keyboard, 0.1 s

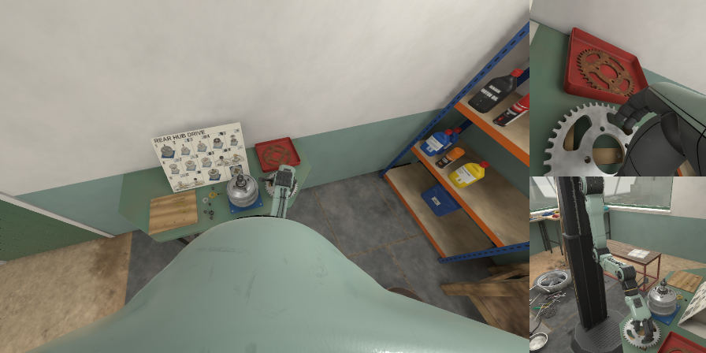R 90 847 491, 0 100 0, 28 0 96, 96, tips 19 -1 148, 30 113 150, 8 114 150, -14 48 79. Base. Head -3 58. Camera 894, 0 85 53, 100 0 0

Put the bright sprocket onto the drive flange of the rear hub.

> f4
